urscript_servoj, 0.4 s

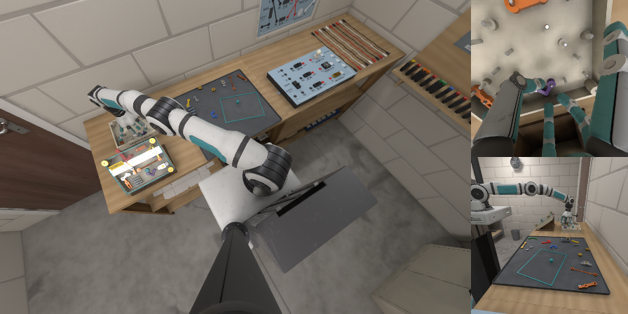R joints -32 79 31 0 77 -167, 665 383 46, -11 -7 -99, -94 -32 13, 35, tips 0 -26 147, 109 -36 132, 13 18 147, -18 22 146, -108 -35 134. Torso joints 765. Base. Camera -8 161 824, 31 -19 -93, -51 -86 0
servoj([-0.5643, 1.3767, 0.5481, -0.0010, 1.3487, -2.9099])
rq_move(199)
set_thumb([0.000, -0.026, 0.147])
set_index([0.109, -0.036, 0.132])
set_middle([0.013, 0.018, 0.147])
set_ring([-0.018, 0.022, 0.146])
set_little([-0.108, -0.035, 0.134])
set_torso([0.765])
set_base([0.000, 0.000, 0.0000])

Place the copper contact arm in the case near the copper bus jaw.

servoj([-0.5772, 1.2576, 0.7161, -0.0200, 1.2631, -2.8890])
rq_move(210)
set_thumb([0.000, -0.021, 0.147])
set_index([0.113, -0.037, 0.129])
set_middle([0.013, 0.017, 0.147])
set_ring([-0.014, 0.019, 0.147])
set_little([-0.112, -0.036, 0.129])
set_base([0.000, 0.000, 0.0001])
